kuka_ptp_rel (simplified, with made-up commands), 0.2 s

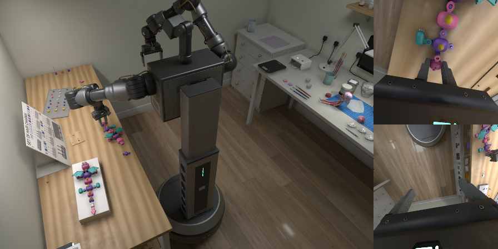R joints 141 -11 -129 98 -33 43 -156, 456 34 417, 0 0 -100, 0 100 0, 110. L joints 61 53 -87 85 -67 -15 135, 473 428 32, 0 0 -100, -27 96 0, 28. Torso joints 826. Base. Camera -1025 538 1299, 66 -33 -68, -45 -89 0

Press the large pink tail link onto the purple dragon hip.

R: PTP_REL {A1 -0.05, A2 -0.06, A3 -0.04, A4 -0.13, A5 0.00, A6 0.07, A7 -0.05}
L: PTP_REL {A1 0.58, A2 0.40, A3 0.37, A4 0.86, A5 -1.02, A6 0.13, A7 0.58}
L: GRIP(0.0)
